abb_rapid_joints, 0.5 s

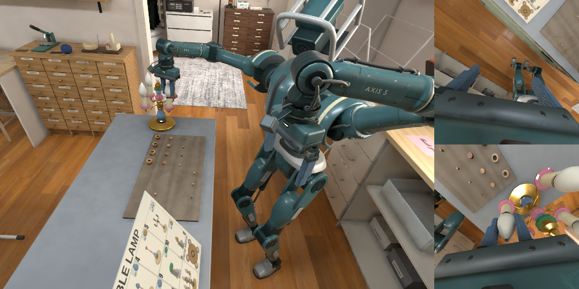R joints 87 69 -71 95 -90 105 -16, 449 -402 231, 0 0 -100, 66 -75 0, 32. L joints -8 129 29 100 131 -97 26, 370 348 401, 0 0 -100, 0 -100 0, 110. Torso joints 446. Base. Camera 688 653 763, -34 -71 -62, -92 40 5
T_ROB_R: MoveAbsJ [86.5,68.8,-71.3,95.0,-90.1,105.3,-15.6], vmax, fine, tool0;
T_ROB_R: g_MoveTo 32.5;
T_ROB_L: MoveAbsJ [-8.5,128.9,28.6,100.2,131.2,-97.2,26.0], vmax, fine, tool0;
T_ROB_L: g_MoveTo 110.0;
Set_torso [445.9];
Set_base [0.0,0.0,0.0];

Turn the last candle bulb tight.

T_ROB_R: MoveAbsJ [87.9,69.1,-73.0,94.9,-89.2,104.6,45.4], vmax, fine, tool0;
T_ROB_R: g_MoveTo 1.5;
T_ROB_L: MoveAbsJ [-8.5,129.0,28.9,100.0,131.3,-97.5,26.0], vmax, fine, tool0;
Set_torso [444.9];
Set_base [0.0,0.1,0.0];
